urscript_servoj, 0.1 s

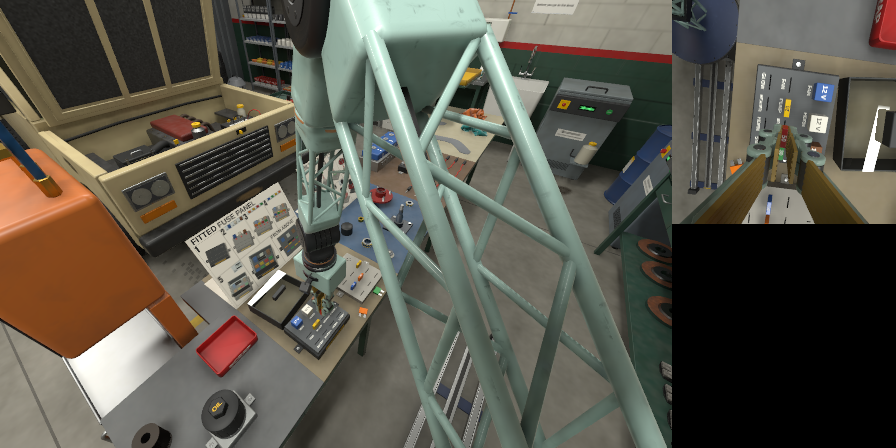R joints -58 46 118 -2 15 60, 392 565 105, 1 0 -100, 0 100 0, 7. Torso joints 295. Camera 47 260 871, 60 44 -67, 59 -80 0
servoj([-1.0067, 0.7992, 2.0677, -0.0409, 0.2674, 1.0440])
rq_move(244)
set_torso([0.295])

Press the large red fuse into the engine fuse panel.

servoj([-1.0035, 0.8233, 2.0615, -0.0020, 0.2567, 1.0030])
rq_move(255)
